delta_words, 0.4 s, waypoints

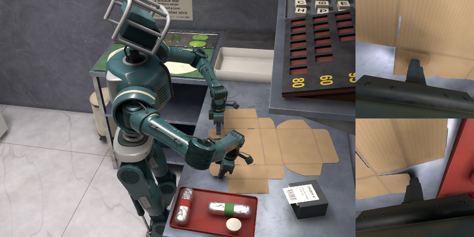R 103 1220 1128, -26 97 1, -5 -1 -100, 0. L 118 1228 1417, -1 99 -17, -6 -17 -98, 0. Base. Camera 2128, -4 62 78, 100 6 0

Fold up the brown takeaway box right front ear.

R right 2 up 39 away 46 tipaway 14 tipright 5 open 1 L left 1 down 7 near 2 tipaway 0 open 1 B500500500
